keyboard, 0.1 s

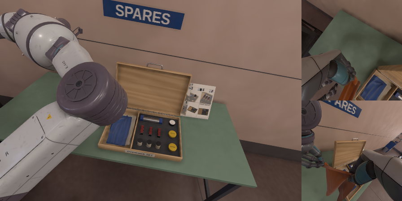R -332 423 636, -4 100 8, 88 0 47, 0, tips 21 51 154, 30 63 155, 8 60 154. L -371 529 801, 60 74 -30, 67 -67 -33, 0, tips 21 -55 152, 31 -67 156, 7 -52 149. Base. Camera 928, 9 67 74, 99 -13 0

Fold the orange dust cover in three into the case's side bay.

-
